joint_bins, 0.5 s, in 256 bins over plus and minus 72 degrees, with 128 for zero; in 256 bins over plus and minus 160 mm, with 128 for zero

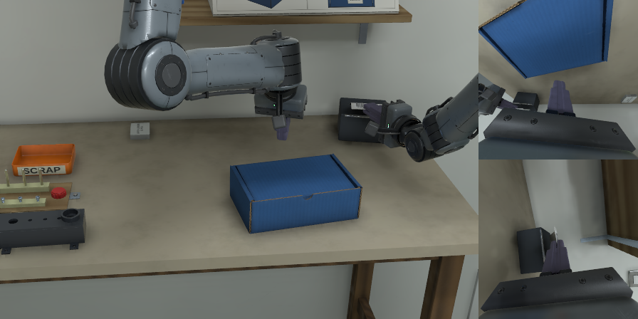R joints -21 10 -7 68 -3 43 95, 387 -242 120, 98 21 -4, 4 1 100, 0. L joints -26 13 -52 112 41 -54 -15, 225 16 157, 38 -19 -90, 43 90 0, 0. Torso joints 683. Base. Camera -969 351 746, 87 -18 -47, -19 -98 2

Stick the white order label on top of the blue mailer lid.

108 130 119 147 126 127 120 0 128 128 128 128 128 128 128 0 128 128 128 128
